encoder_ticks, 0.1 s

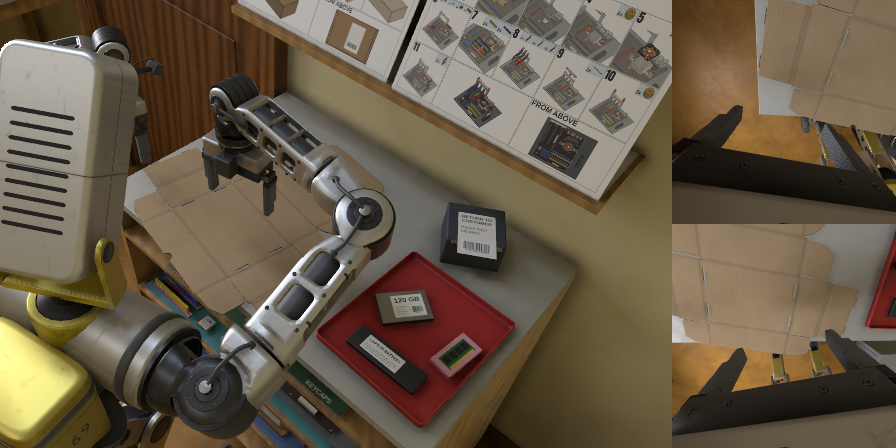R joints 109 13 -83 89 -72 101 -102, 403 1 180, 0 0 -100, 0 -100 0, 110. L joints 119 58 -106 97 106 -97 16, 443 301 142, 1 0 -100, -38 -92 -1, 110. Torso joints 297. Base. Camera -213 -483 929, 63 29 -72, 49 -87 7
3283,2198,1105,3057,1230,3201,892,110,3403,2702,841,3155,3253,948,2230,110,297,0,0,2048

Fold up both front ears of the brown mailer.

3262,2248,1093,3163,1223,3169,985,70,3380,2710,837,3170,3236,972,2234,70,297,0,0,2048
